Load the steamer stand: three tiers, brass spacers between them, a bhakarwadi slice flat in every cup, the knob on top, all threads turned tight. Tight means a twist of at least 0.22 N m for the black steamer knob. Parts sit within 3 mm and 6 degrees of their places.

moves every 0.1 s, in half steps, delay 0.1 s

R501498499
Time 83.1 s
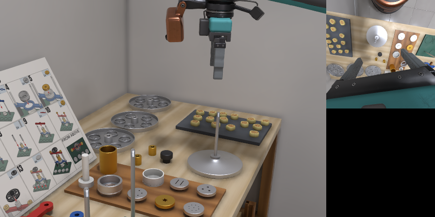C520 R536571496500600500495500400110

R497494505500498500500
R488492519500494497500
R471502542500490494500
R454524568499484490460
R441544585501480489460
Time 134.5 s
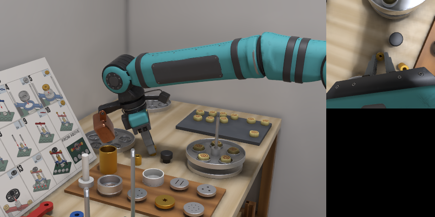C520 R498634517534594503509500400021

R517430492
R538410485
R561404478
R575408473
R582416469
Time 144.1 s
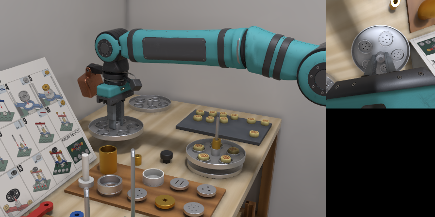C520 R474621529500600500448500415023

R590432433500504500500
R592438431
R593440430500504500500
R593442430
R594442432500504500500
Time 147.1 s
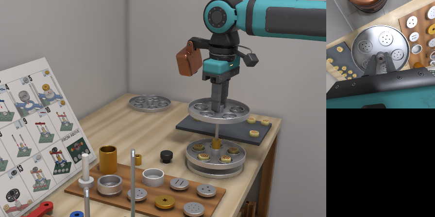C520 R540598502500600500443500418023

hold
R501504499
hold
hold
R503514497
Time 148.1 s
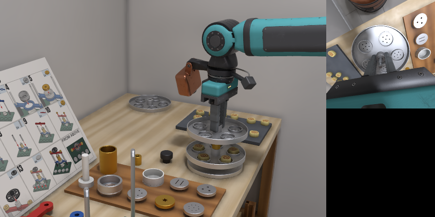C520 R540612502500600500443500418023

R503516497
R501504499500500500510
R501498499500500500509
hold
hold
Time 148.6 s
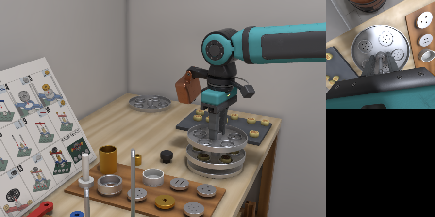C520 R540616502500600500442500418032

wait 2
R501480499
R498462504
R483452532500502500500
R468460566500504500500
R463480600500506500500
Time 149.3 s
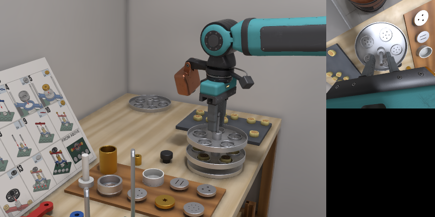C520 R538610505500600500442500419032

R472498613500508500497
R486512620500508500500
R496520619501508499500
R501528618501508499500
R502532616503510500500
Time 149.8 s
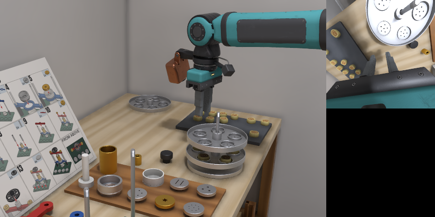C520 R533611531501600499437500422029

R505534616501510501500
R508534617501510501500
R506538615500510500500
R507540612501510499500
R506540605503508500500
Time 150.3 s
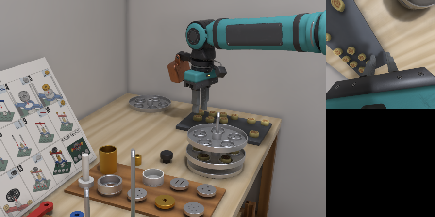C520 R534620559500600499431499428029

R506538591503508500500
R505532563
R504526537
R502512514
hold
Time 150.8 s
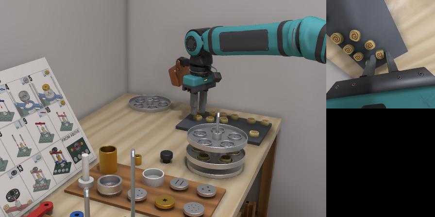C520 R534628575500600500428500431029

hold
hold
R501498499
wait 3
R503504497500502500500
R501512499
R501516499
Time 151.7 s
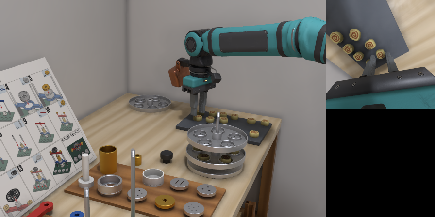C520 R534629575500600500428500431029

R501514499
hold
hold
hold
R501498499500500500495
hold
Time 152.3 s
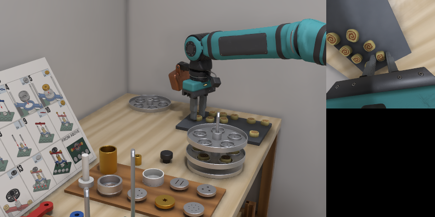C520 R534632576500600500427500431029

hold
hold
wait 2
R503476497
R502454490
R498436459
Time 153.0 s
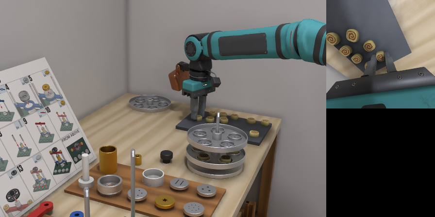C520 R534630576501600500427500431025

R494432422
R493438391
R494446379
R493458375499500501500
R491462373
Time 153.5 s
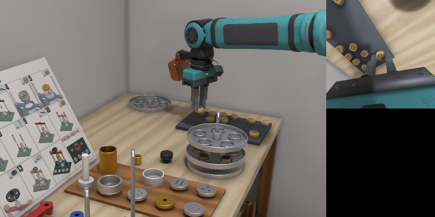C520 R533617556500600500427501431025

R491464373
R492464371
R492468371
R493474372
R493486378
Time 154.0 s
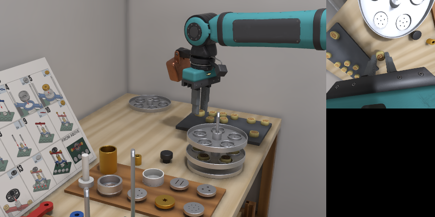C520 R531610530500600500427500431025

R493496391
R496510420
R498518453
R500516482
hold
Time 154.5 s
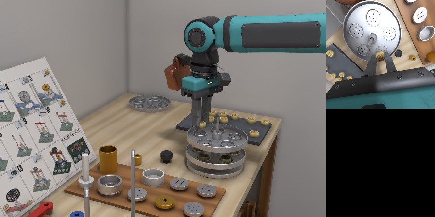C520 R530611508500600500427500431025

hold
hold
hold
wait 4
R502504496501498501500
R502512496
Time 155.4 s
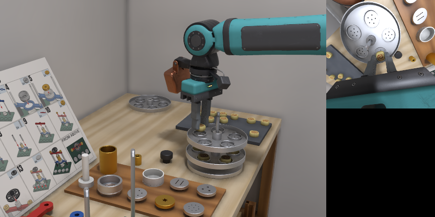C520 R529612508500600500427500431025

R503516497
R503514497
R503508497
R503502497500500500505
hold
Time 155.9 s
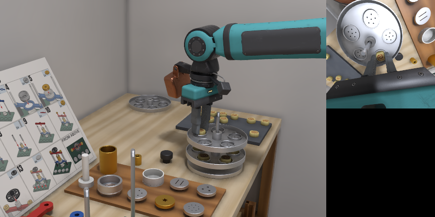C520 R529615507499600500428500431026

R501498499
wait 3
R501476499
R504458504501502499500
R519458539501510499500
R535478578500522500500
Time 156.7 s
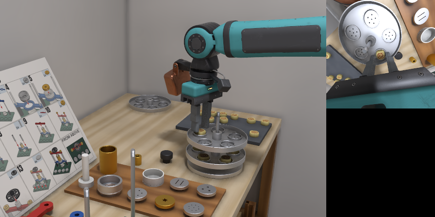C520 R529612508500600500428500431030

R546502609500528500500
R550516616500532500500
R550524616500532500500
R550530616500532500500
R550532616501530499500
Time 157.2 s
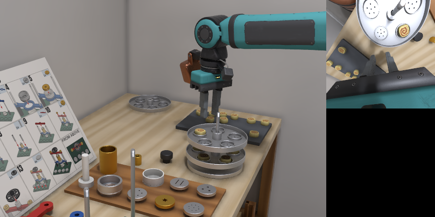C520 R539612530500600500415500447030

R550534616501530499500
R549536615503530500500
R549538612503530500500
R547538606501528499500
R542538594501526499500
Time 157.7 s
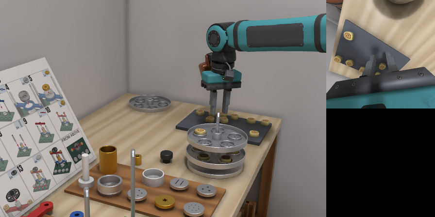C520 R549621557500600500405499469030

R530534570501520499500
R519528542
R509514516
R504504504501502501500
hold
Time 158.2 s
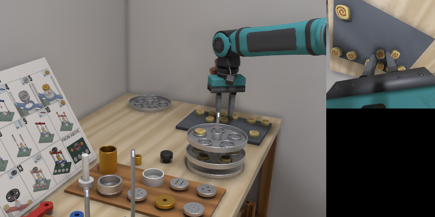C520 R555628572500600500402500482030

hold
hold
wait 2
R503506497500498500500
R501514499
R501518499500496500500
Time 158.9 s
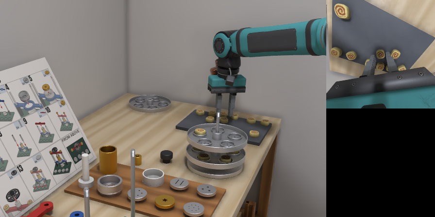C520 R555629572500600500401500483030

R501514499
R502506496
hold
hold
R501498499501500499495
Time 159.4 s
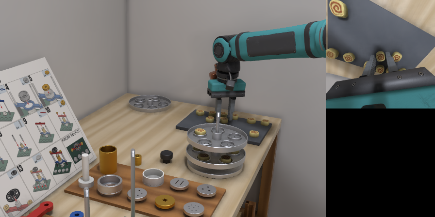C520 R555632572500600500402500481030

hold
hold
hold
R501478499
R503456492
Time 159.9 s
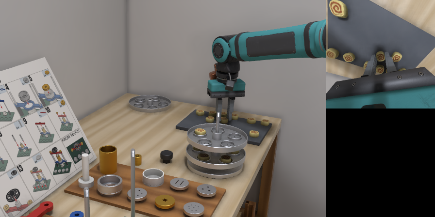C520 R555632572501600500402501481025

R509438459
R517436423
R520444393
R524454382
R524464377499500501500
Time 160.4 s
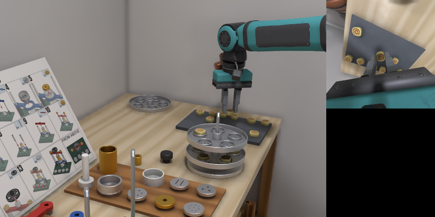C520 R558619555500600501402501481025

R525468375
R524468374
R520470375
R513470373500502500500
R507470373
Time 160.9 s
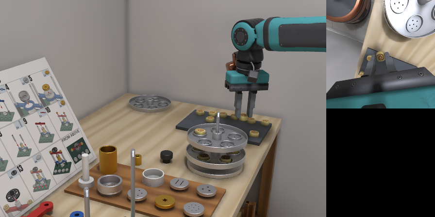C520 R563613530500600501402500481025

R494470374
R478470377
R454474388
R432478400497500500500
R421496418
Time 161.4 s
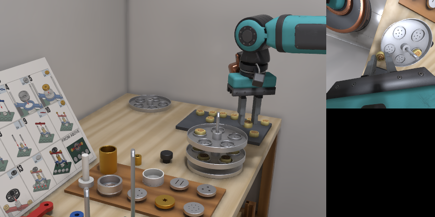C520 R558607502500600501402500482025

R424512433
R447526456
R472528477
R491520492
hold
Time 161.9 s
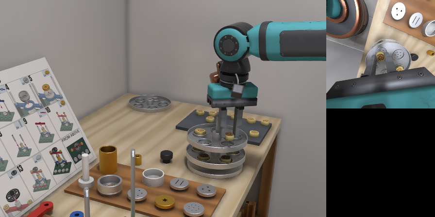C520 R545611491501600500402501482025

hold
hold
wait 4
R501506499
R501514499
R501518499
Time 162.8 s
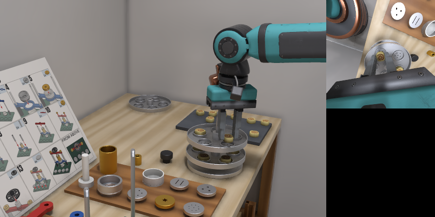C520 R545612491500600500402500482025

R501514499
R501508499
R501502499500502500505
hold
hold
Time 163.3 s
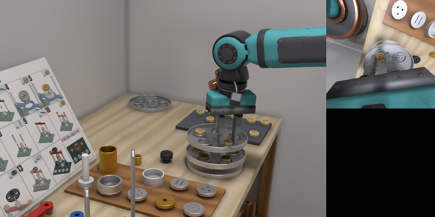C520 R545615491500600500402500483030

hold
R501478499
R505458503501496501500
R528448528501478501500
R554458557500458500500
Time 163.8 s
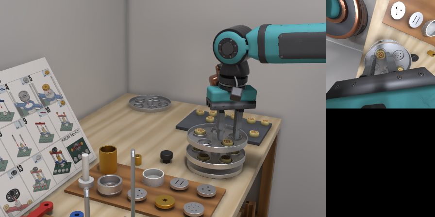C520 R546611491500600500402500481030

R573482582500442500500
R581506591500436500500
R583524595500432500500
R581532597500432500500
R578536599501430499500
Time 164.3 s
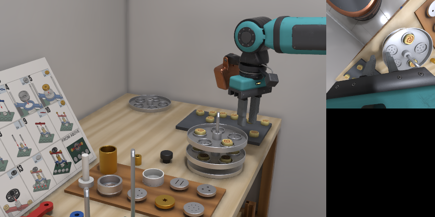C520 R562610510500600499421499439030

R574536603503430500500
R558536609503430500500
R540536614501432499500
R520546606501440499500
R506554588501450499500
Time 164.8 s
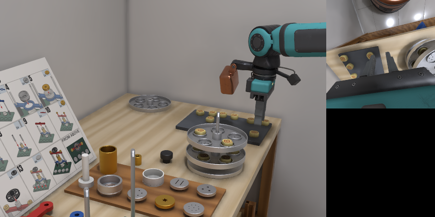C520 R575619535500600499464499407030

R500552554501468501500
R500540524
R501522504
R501508499501500499500
R501500499
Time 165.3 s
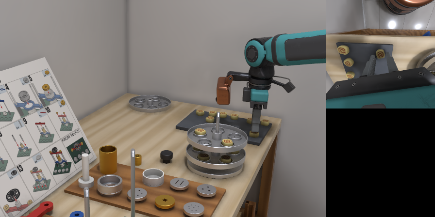C520 R575628545499600499482499402030

hold
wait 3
R501504499
R501512499500498500500
R501518499
R501516499
